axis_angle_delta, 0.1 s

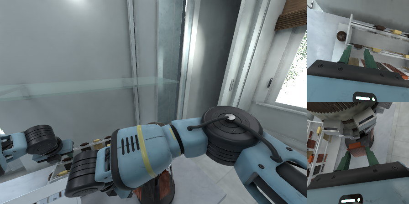R 473 40 207, 44 -41 -80, -67 -74 1, 45. L 609 387 184, 45 20 -87, 41 -91 0, 39. Base. Camera 213 -7 596, 94 -7 -34, -7 -100 0

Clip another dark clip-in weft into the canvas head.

right position: 0.7 -0.6 -0.1; rotation: 0.00 -0.33 -0.94 1.4; gripper: 3.4
left position: 0.0 0.0 0.0
base: 0.0 0.0 0.0
